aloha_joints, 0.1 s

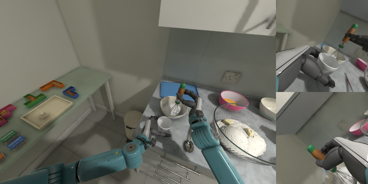R joints 14 17 -27 109 -32 -29 137, 564 -112 194, 69 72 -1, 72 -69 3, 22, tips 15 33 123, 21 70 126, 5 70 126. L joints 20 19 -63 104 -40 -45 143, 451 -48 56, 45 -82 -36, -88 -47 -2, 90, tips 15 6 125, 21 -100 126, 4 -99 126. Torso joints 403. Base. Head 12 41. Camera 121 16 558, 74 15 -66, 20 -98 0
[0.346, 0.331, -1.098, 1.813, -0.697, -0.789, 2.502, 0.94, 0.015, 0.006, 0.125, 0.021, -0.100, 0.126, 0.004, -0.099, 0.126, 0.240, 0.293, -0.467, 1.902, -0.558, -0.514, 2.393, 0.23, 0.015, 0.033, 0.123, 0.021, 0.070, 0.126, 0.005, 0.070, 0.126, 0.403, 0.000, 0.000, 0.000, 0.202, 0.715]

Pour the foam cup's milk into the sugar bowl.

[0.347, 0.329, -1.098, 1.812, -0.696, -0.790, 2.501, 0.94, 0.015, 0.006, 0.125, 0.021, -0.100, 0.126, 0.004, -0.099, 0.126, 0.304, 0.190, -0.497, 1.802, -0.617, -0.514, 2.388, 0.08, 0.019, 0.059, 0.112, 0.020, 0.053, 0.121, 0.004, 0.060, 0.123, 0.403, 0.000, 0.000, 0.000, 0.201, 0.715]
